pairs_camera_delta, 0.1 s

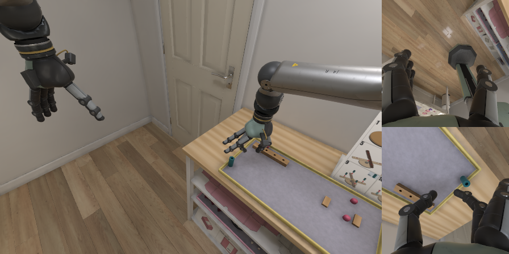R 237 87 662, 0 77 63, -100 -2 3, 33, tips 0 -26 145, 23 102 130, 0 25 146, -23 102 129. L -316 -36 449, 0 77 64, 99 7 -9, 126, tips 0 76 145, 23 -74 147, 0 -74 147, -23 -74 147. Base. Camera 613, 0 -77 -64

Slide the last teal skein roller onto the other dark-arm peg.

R: position x=-39 y=+7 z=+18 rotation rx=+0.0 ry=-0.3 rz=-0.3 grip=+1 thumb thumb_x=+0 thumb_y=+0 thumb_z=+0 index index_x=+0 index_y=+2 index_z=-1 middle middle_x=+0 middle_y=+0 middle_z=+0 ring ring_x=+0 ring_y=-1 ring_z=+0 | L: position x=-1 y=+0 z=+1 | base forward=+0 left=+0 turn_left=+0.0
